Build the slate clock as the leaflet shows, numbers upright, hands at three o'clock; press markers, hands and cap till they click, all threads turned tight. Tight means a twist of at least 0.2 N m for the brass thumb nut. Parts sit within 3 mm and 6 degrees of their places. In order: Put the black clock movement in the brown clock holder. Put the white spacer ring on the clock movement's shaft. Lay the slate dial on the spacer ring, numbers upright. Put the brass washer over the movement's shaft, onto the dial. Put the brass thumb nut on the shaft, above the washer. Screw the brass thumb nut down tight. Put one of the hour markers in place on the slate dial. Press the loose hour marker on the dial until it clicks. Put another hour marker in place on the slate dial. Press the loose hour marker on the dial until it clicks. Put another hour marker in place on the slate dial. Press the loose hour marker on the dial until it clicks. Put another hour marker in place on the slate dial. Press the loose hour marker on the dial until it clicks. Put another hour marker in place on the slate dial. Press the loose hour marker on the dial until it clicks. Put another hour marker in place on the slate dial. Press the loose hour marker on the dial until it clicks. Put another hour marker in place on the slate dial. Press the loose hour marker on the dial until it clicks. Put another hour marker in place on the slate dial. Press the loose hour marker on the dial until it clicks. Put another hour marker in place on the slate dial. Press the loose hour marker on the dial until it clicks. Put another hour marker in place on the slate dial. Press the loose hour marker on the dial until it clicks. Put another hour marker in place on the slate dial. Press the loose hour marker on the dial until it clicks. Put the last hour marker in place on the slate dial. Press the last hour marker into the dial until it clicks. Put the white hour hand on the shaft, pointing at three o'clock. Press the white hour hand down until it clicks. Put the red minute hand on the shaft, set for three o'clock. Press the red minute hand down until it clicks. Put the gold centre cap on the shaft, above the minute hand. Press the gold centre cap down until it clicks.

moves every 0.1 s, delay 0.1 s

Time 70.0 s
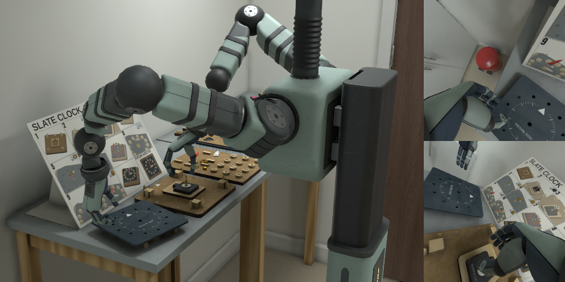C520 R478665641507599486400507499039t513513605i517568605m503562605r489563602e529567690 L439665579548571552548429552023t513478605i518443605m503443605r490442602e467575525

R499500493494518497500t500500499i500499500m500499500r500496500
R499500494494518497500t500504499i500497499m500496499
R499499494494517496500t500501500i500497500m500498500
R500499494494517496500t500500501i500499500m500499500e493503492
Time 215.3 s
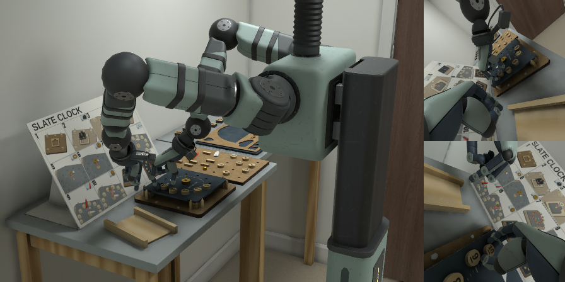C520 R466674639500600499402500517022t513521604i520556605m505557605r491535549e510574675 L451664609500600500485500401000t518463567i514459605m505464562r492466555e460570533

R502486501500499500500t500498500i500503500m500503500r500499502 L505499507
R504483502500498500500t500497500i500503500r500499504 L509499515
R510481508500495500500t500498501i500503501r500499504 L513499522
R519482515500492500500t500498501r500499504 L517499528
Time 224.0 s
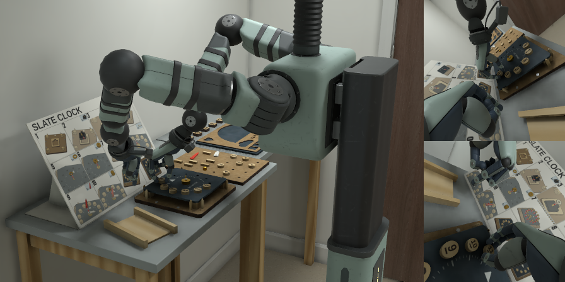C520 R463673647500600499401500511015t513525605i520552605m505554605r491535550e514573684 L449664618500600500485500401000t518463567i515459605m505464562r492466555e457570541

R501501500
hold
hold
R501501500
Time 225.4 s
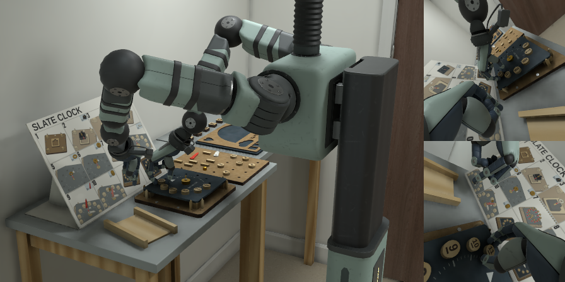C520 R463674647500600499401500511023t512521604i520556605m505559605r491535550e514574684 L449664618500600500485500401000t518463567i515459605m505464562r492466555e457570541

hold
R502496501i500502500
R502492501t501496500i500505500m500504500r500500501e503496503 L502499501
R502486501t500499500i500504500m500502500r500499503e504493503 L505499507
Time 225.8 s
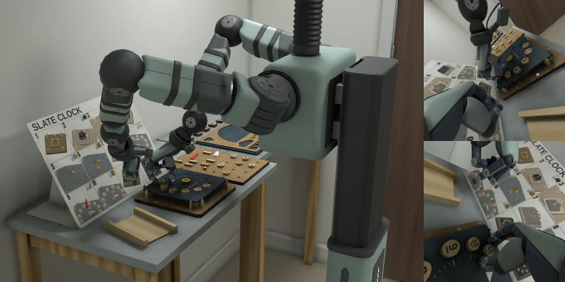C520 R463673647500600499401500511029t512518604i520558605m505560605r491535550e514573684 L449664618500600500485500401000t518463567i515459605m505464562r492466555e457570541

R503482503500499500500i500502500m501500500r500499504e507489506 L509499514
R508481510500496500500t500502500 L513499522
R516483519500493500500m500499500r500500502 L517499528
R524489529500492500500 L520499535
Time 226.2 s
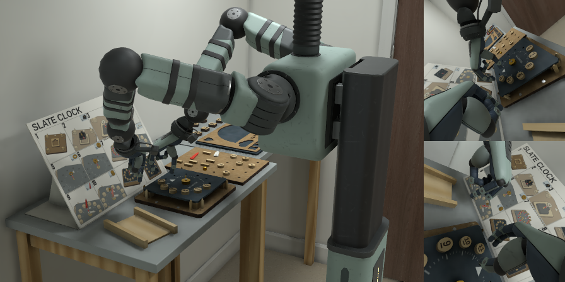C520 R466666650500600500400500506031t513517604i520561605m506561605r491533554e518569687 L452664625500600500485500401000t518463567i515459605m505464562r492466555e456570546

R530495536500493500500 L523500540
R533498539500493500500 L522500539
R533499539499492500500e548505540 L519501533e501506531
R533500539499492500500e553508538 L515504525e501509524
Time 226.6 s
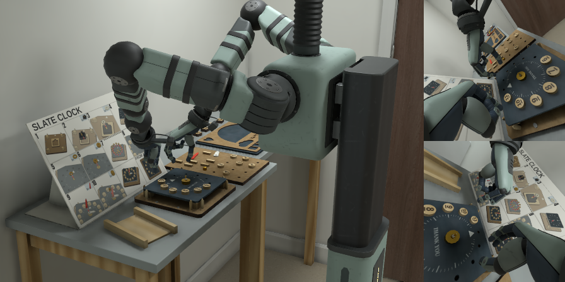C520 R478664666500600500400500495030t513518604i520561605m505561605r491534555e533565703 L461664641500600500485500401000t518463567i515459605m505464562r492466555e456570561

R532500538500492500500e554508531 L510507516
R532499538501492500500e554508524 L505505507
R532499538500493500500e555508518
R532500538500493499500e554509513
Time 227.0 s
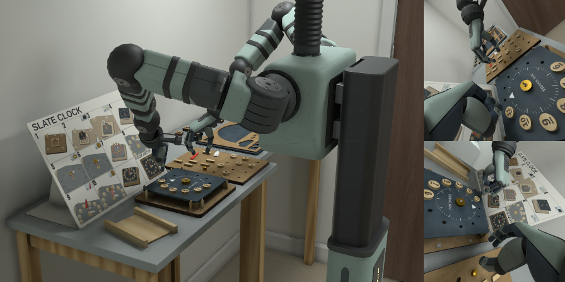C520 R492664684500600500401500483030t513518604i520561605m505561605r491534555e558568717 L465666648500600500485500401000t518463567i515459605m505464562r492466555e456573569

R531500539500492499500 L501499499
R532499539500492500500
R532500539500492500500
R531502538501492500500
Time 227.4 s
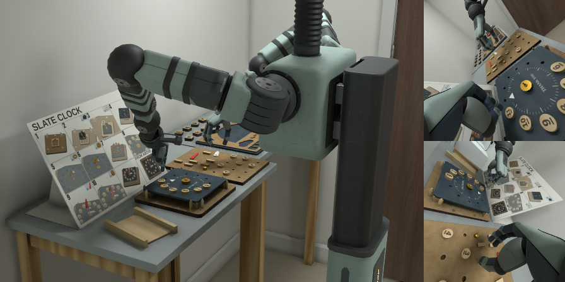C520 R506664702500600499404500472030t513518604i520561605m505561605r491534555e582573721 L465666648500600500485500401000t518463567i515459605m505464562r492466555e456573569

R529505535501493500500
R522513526500493499500
R515520516500493499500
R508522508501493499500
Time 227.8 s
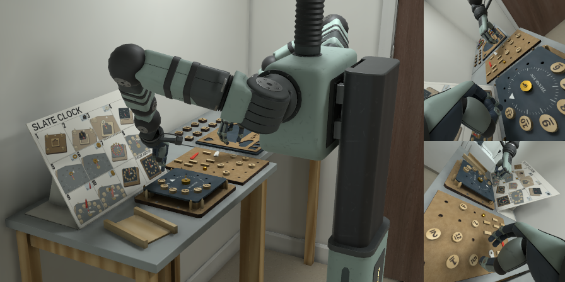C520 R517668716500600500408500461030t513518604i520561605m505561605r491534555e595578721 L465666648500600500485500401000t518463567i515459605m505464562r492466555e456573569

R503518502501495500500
R501510499500497500500
hold
hold
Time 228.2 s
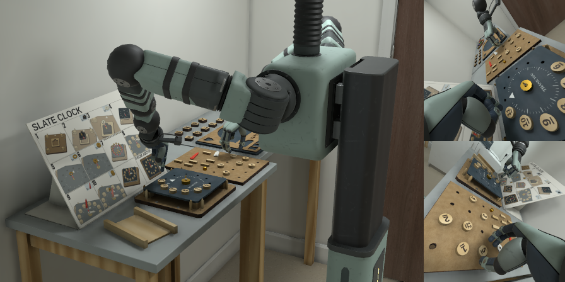C520 R518675718500600500411500455030t513518604i520561605m505561605r491534555e590579722 L465666648500600500485500401000t518463567i515459605m505464562r492466555e456573569

hold
hold
hold
R500499498 L499500498
R500498497
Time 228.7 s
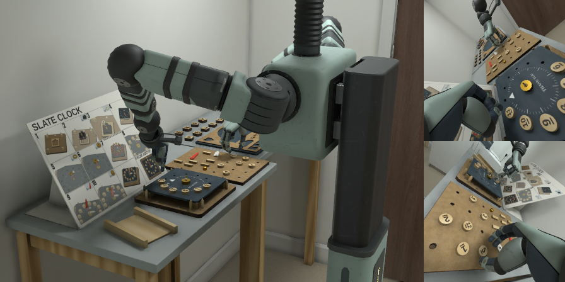C520 R518675717500600500410500455030t513518604i520561605m505561605r491534555e590579722 L465666648500600500485500401000t518463567i515459605m505464562r492466555e456573569

hold
L500499498
hold
hold
R500505499 L500509498
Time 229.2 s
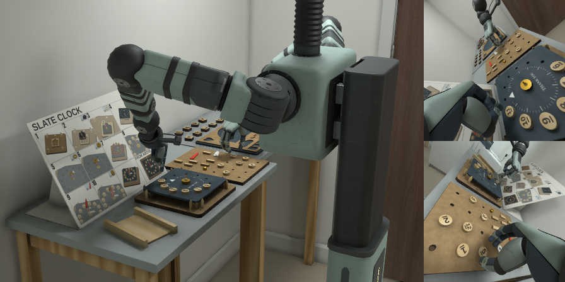C520 R518675717500600500410500455030t513518604i520561605m505561605r491534555e590579722 L464666648500600500485500401000t518463567i515459605m505464562r492466555e456573568

R499511499501500501500 L500517498
R499512499 L500517499
R500509499 L500512499
R501505499500500500500 L501511499
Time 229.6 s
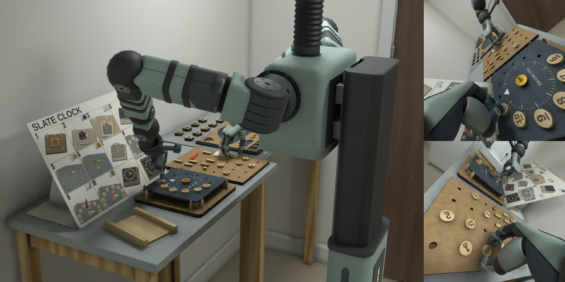C520 R517679717500600500410500455030t513518604i520561605m505561605r491534555e588581722 L464673648500600500485500401000t518463567i515459605m505464562r492466555e455577570

R501503499 L501511497
L501511496
hold
Li499496501
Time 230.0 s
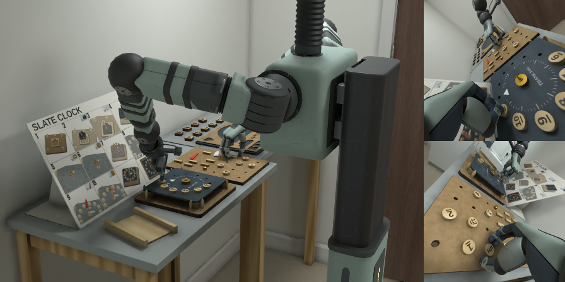C520 R517681717500600500410500455030t513518604i520561605m505561605r491534555e586581723 L464673649500600501485501401000t518463567i515463603m505464562r492466555e455579571

Rt500501500i499499500m500499500
Rt500505500i499496500m500496500
Li498492503
Ri500496500m500496500
Rt500505500i500496500m500496500 Li498491503
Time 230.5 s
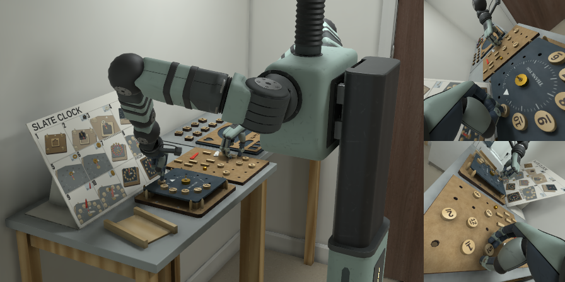C520 R517681717500600500410500455025t513520605i519557605m505557605r491534555e586581723 L464674648500600501485501401000t518463568i515463603m505464562r492466555e455579571

Rt500505500i500496500m500496500
Rt500505500i500496500m500496500 Li498493502
Rt500502499i500501500m501500500 Li498491503
Rt500505498i500499499m500499499r500500499 Li498492503
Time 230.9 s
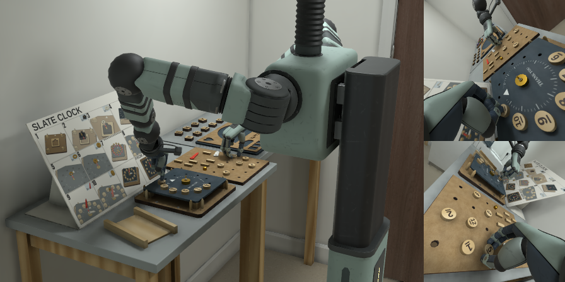C520 R517681717500600500411500455018t513523605i520554605m505554605r491534555e586581723 L464673648500600501485501401000t518463567i515463603m505464562r492466555e455579571

Rt500506498r500500498 Li498490503
Rt500506498i500497499m500497499 L500509494
R500496499t500505499r500500498 L500502495
R500490499r500500498 L500495495
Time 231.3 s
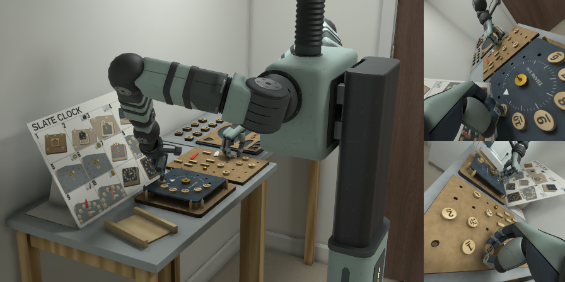C520 R517681717500600500410500455016t513525604i520554605m505554605r491534553e586581723 L464673648500600501485501401000t518463567i515461604m505464562r492466555e455579571

R500482499500502500500r500500498e513497498 L501486496i498491502
R500475496500504500500r500500498 L503477493i499498501
R498467487500507500500r500501498 L508477480i500503499e501485479
R495465476500509500500e517494494 L512483467i501504499
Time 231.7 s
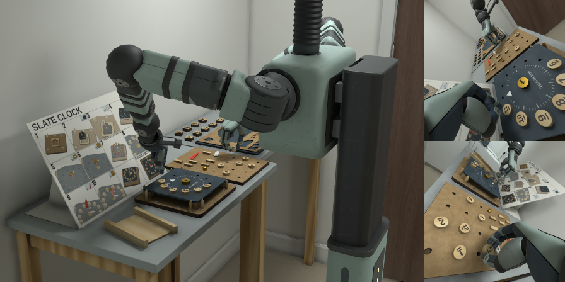C520 R517672716500600500409500459016t513525604i520553605m506554605r491534551e592580722 L465667646500600500485500401000t518463567i514455606m505464562r492466555e456573568

R490475462501510500500e502491498 L513490460
R486489451501511499500e482488502 L512497459i500502499
R485498447500511499500 L510501466
R485500448500510500500 L508501475
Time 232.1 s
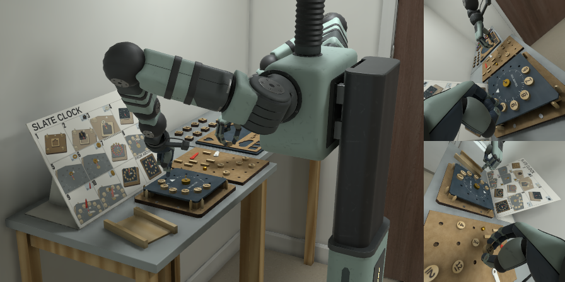C520 R512664699501600501403501475016t513525604i520553605m506554605r491535550e593577721 L470663629500600500485500401000t518463567i514460604m505464562r492466555e456569553

R485499448500510501500 L505499486i500501500
R486499446500511501500 Li500502500
R486499447500511500500 L501500499i500501500
R485499447500511500500e411484469 Li500499500
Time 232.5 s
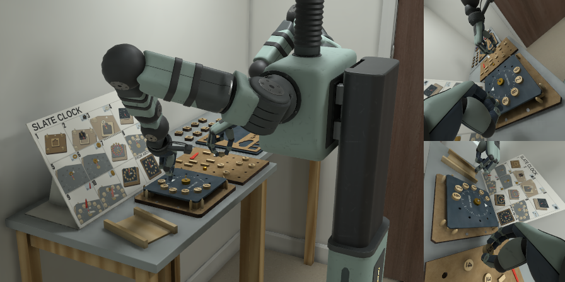C520 R506664675501600501400501490016t513525604i520553605m506554605r491535550e569569720 L472663624500600500485500401000t518463567i515461604m505464562r492466555e457569547

R486500451500510500500e415491457
R487501454500509501500e421495445
R490505463500510501500e432498437
R493511472500511501500e444503435 Li500499501
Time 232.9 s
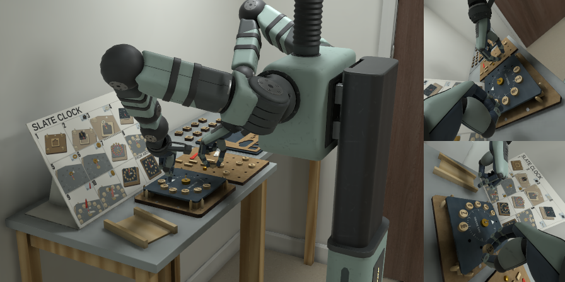C520 R500665654500600500400500504016t513525604i520553605m506554605r491535550e532564701 L472664624500600500485500401000t518463567i515462604m505464562r492466555e457569547

R496514483500510501500e461508447
R498513493500508500500e478510467
R501509499500505500500e489509484
R502504501e496505495
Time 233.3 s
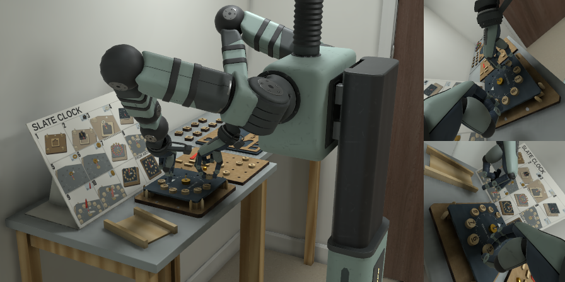C520 R498671648500600500402500517016t513525604i520553605m506554605r491535550e514566679 L472663624500600500485500401000t518463567i515461604m505464562r492466555e457569547

R502501501500501500500e499503499
hold
hold
hold
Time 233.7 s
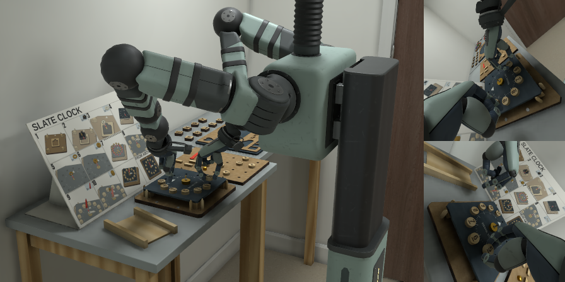C520 R498671648500600500402500519016t513525604i520553605m506554605r491535550e513567677 L472663624500600500485500401000t518463567i515460604m505464562r492466555e457569547

hold
Rt501505499i499498500r500501499
R502500501 L502499501
hold
hold
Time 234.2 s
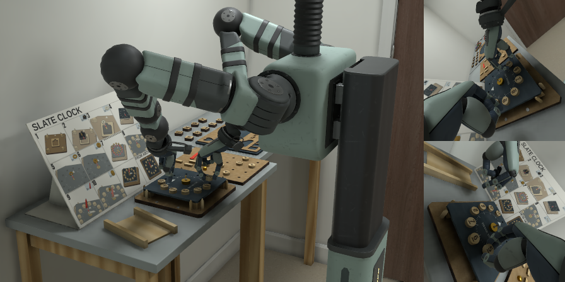C520 R498671648500600500402500519016t513525604i520554605m506554605r491535549e513567677 L472663624500600500485500401000t518463567i515460604m505464562r492466555e457569547

hold
R503502500500500501500
R503505500
R502506500
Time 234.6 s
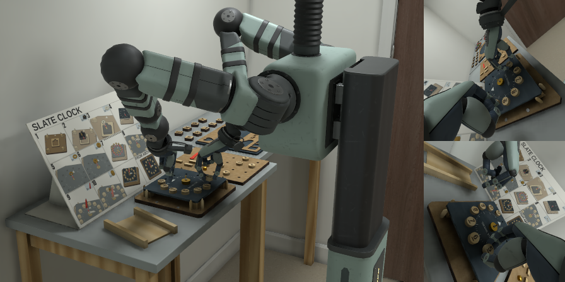C520 R498672649500600500402500519016t513525604i519554605m506554605r491536549e513568677 L472663624500600500485500401000t518463567i515460604m505464562r492466555e457569548

R501504500
R502502500
hold
hold
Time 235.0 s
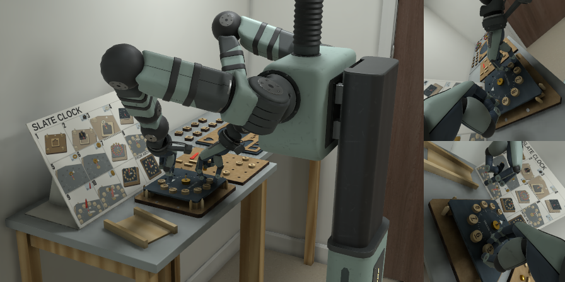C520 R498674649500600500402499519016t513525604i519554605m506554605r491536549e512570677 L472663624500600500485500401000t518463567i515460604m505464562r492466555e457569548

R502501499
R502503499t500503499m500498499
Rt500501500i500499500m500499500
Rt500499500i500501500m500501500
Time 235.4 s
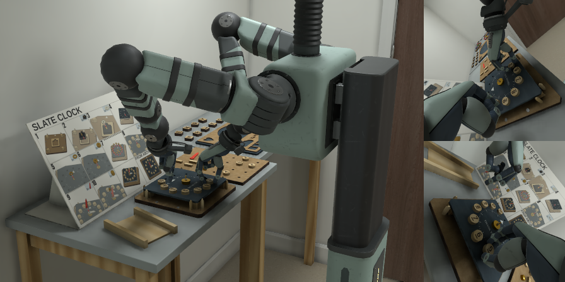C520 R498674649499600500402499519016t513525604i519554605m506554605r491536549e512571677 L472663624500600500485500401000t518463567i515460604m505464562r492466555e457569548

hold
Rt500499500i500502500m500501500
Rt500498500i500502500m500501500
Rt500497500i500503500m500502500
Rt500496500i500503500m500502500
R501500500i500504500m500502500
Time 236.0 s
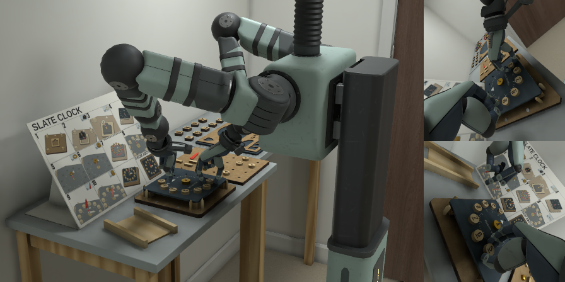C520 R498674648499600500402499519020t513523604i519556605m506556605r491536549e512571677 L472663624500600500485500401000t518463567i515460604m505464562r492466555e457569548

R501496500i500503501m500502500
R501492500t500496501i500505501m500503500 L502500501
R502486501i500503500m500503500r500499502 L507500506
R502482504i500501500r500499504 L514499512
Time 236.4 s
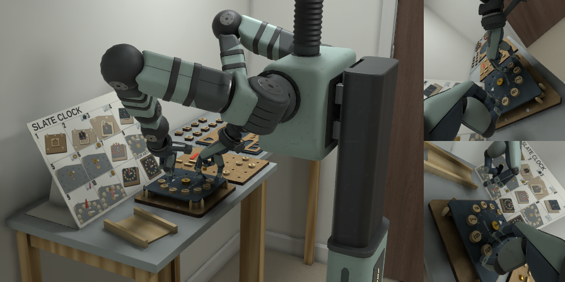C520 R498672649500600500402500519027t513519604i519560605m506559605r491536549e512569677 L472664625500600500485500401000t518463567i515460604m505464562r492466555e457569548

R504481515500499500500r500499505 L521499518
R507483528r500499504 L527499522
R510490541499499500500r500499503e556494567 L533500529
R512497549e571500570 L538500533
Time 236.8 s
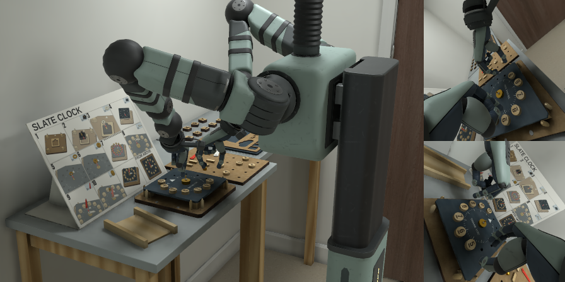C520 R500665657500600501402500518030t513518605i519561605m506560605r491534554e522562688 L482663633500600500485500401000t518463567i515460604m505464562r492466555e456568558

R512499552e581509563 L536500532
R511499552500499500500 L532501527
R511500551500498500500 L524505519
R510503548t499500500 L515507511
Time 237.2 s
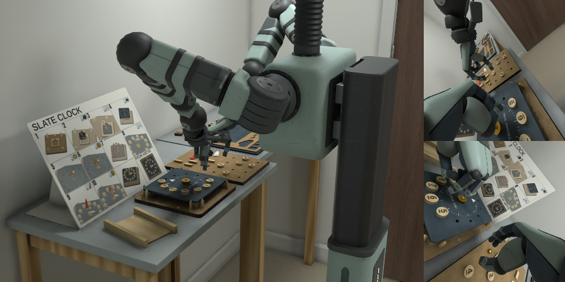C520 R504664681500600500401500517030t513518605i519560605m506560605r491533555e555565715 L496664646500600499485499401000t518463567i515460604m505464562r492466555e460568578

R507513538 L507505504
R505521526500499499500 L501502500
R503523513 Le499504500
R501519504501499500500
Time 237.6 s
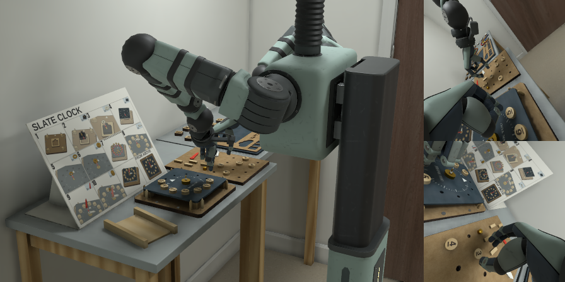C520 R507671697500600499401500515030t512518605i519560605m506560605r491533555e576574722 L499666649500600500485500401000t518463567i515460604m505464562r492466555e461570583

R501511500
hold
L502499499
hold
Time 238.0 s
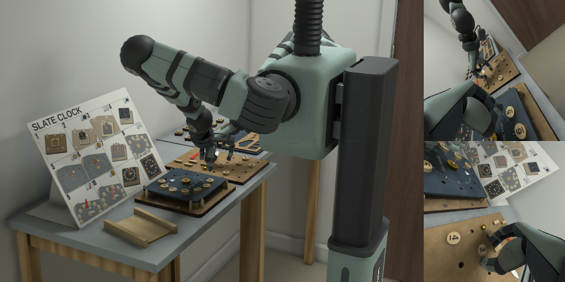C520 R507675697500600500401500515030t512518605i519560605m506560605r491533555e575578723 L499666649500600500485500401000t518463567i515460604m505464562r492466555e461571583

hold
hold
R499499498 L499499498
R499499497 L499499497
R499499498
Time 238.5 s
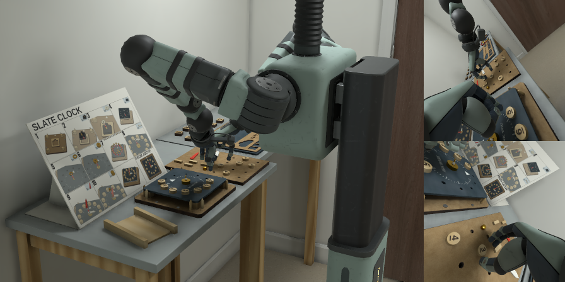C520 R507675697500600500401500515030t512518605i519560605m506560605r491533555e575577722 L499666649500600500485500401000t518463567i515460604m505464562r492466555e461571583

hold
hold
hold
R501505498 L501509499
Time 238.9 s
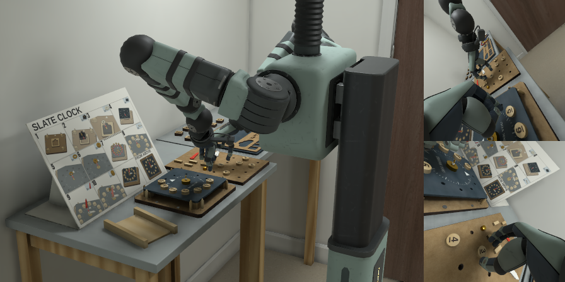C520 R506675697500600500401500515030t512518605i519560605m506560605r491533555e574577722 L499666648500600500485500401000t518463567i515460604m505464562r492466555e461571583

R500510497 L501518499
R499511498 L500517499
R500509499 L500512499
R501506499 L500510498
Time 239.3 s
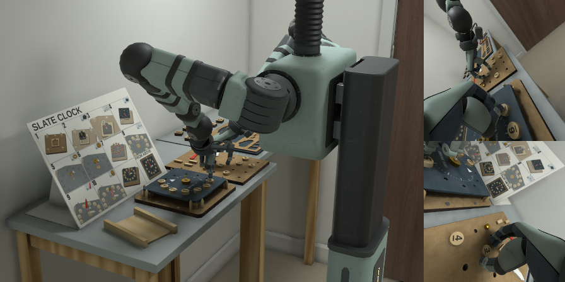C520 R506679696500600500401500515030t512518605i519560605m506560605r491533555e572579723 L499672649500600500485500401000t518463567i515460604m505464562r492466555e460575584

R501503499 L501511497i500501500
hold
Li499497501
R500500499t500502500i501498500m500499500 Li499495502
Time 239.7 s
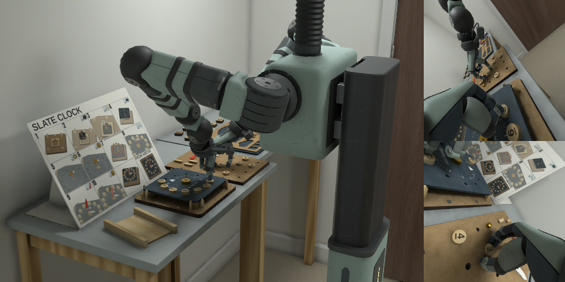C520 R506681696500600500401500515030t512518605i519560605m506560605r491533555e571581723 L499673650500600501486501401000t518463567i515464603m505464562r492466555e460577585

Rt500505500i501495500m500496500 Li499496501
Rt500505500 L501509495
Rt500505500i500495500m500496501 Li499493502
Rt500505500i499494500m500496501 Li499494502
Rm500495500
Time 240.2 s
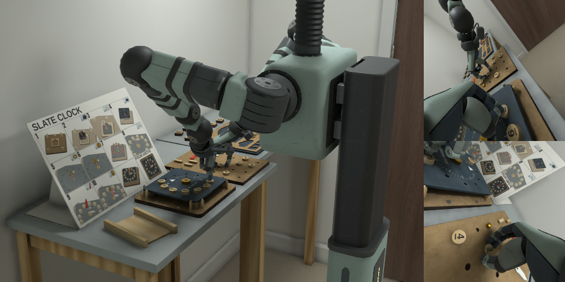C520 R506681696500600500401500515021t512522605i520556606m506557605r491533555e571581723 L499673650500600501486501401000t518463567i515464602m505464562r492466555e460577585

Rt500504499i499497499m500498499 Li498492503
Rt501507498i500497499m500498499r500500498 Li498492503
L501508494i498491503
R500497499t501507498i500496499m500496499r500500497 L500502494
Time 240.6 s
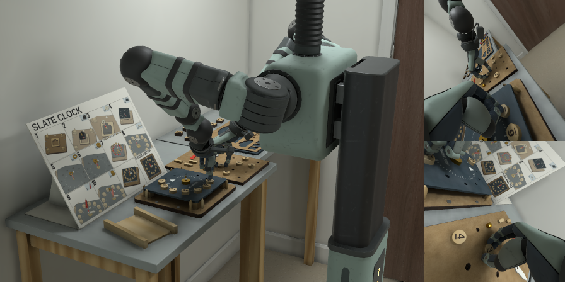C520 R506681696500600500401500515016t512525604i520554605m506554605r491533554e571581723 L499673650500600501486501401000t518463567i515463603m505464562r492466555e460577585

R500492499 L500494495i498490503
R500486499i499495499r500500498 L500486496i498492503e500491494
R500480498500499500500r500500498 L498480496i500499501
R498471493500496500500 L490480491i500503500
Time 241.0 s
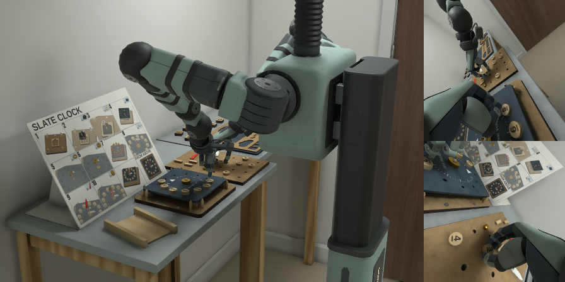C520 R506677697500600500401500514016t513525604i520553605m506554605r491534552e572579723 L498670648500600500485500401000t518463567i513453606m505464562r492466555e460575584

R494466487500493500500e505480496 L480483486i501506499
R487474474500492500500i499496499r500501499 L469489480i501505499
R480485463500492500500 L464496477
R477494457500492499500 L465500478
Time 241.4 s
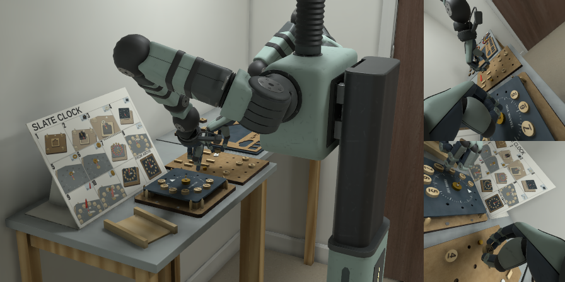C520 R502665689500600500400500504016t513525604i520553606m506554605r491534550e572571721 L488663642500600500485500401000t518463567i514459605m505464562r492466555e458569572

R477498455500492500500r500501499 L469500480
R479501457500492501500 L476499484
R481504462500492501500 L483499488
R487509472500492500500 L492499494
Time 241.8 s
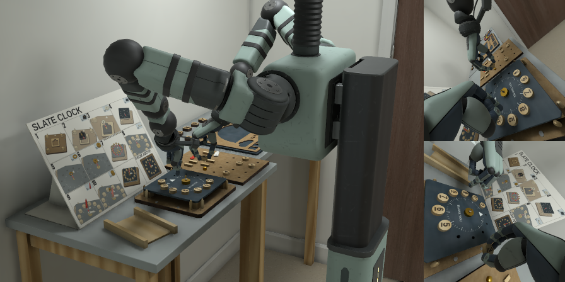C520 R492665670500600500400500492016t513525604i520553606m506554605r491535549e549566713 L475664634500600500485500401000t518463567i515460605m505464562r492466555e456569559

R492514482500492500500 L498499498
R497514493500493500500
R500511498500495501500
R502506500
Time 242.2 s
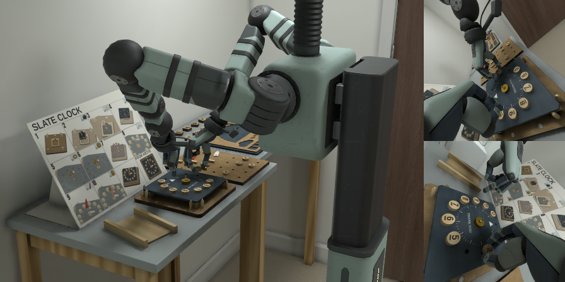C520 R489670663500600500402500481016t513525604i520553606m506554605r491535549e539570709 L474663633500600500485500401000t518463567i515460605m505464562r492466555e456568557

hold
hold
hold
hold
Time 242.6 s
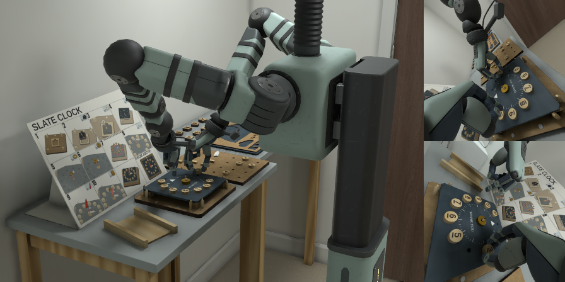C520 R489671663500600500402500480016t513525604i520553606m506554605r491535549e539571710 L474663633500600500485500401000t518463567i515460605m505464562r492466555e456568557

hold
R501500500 L502500500
hold
R501500500
L501500500
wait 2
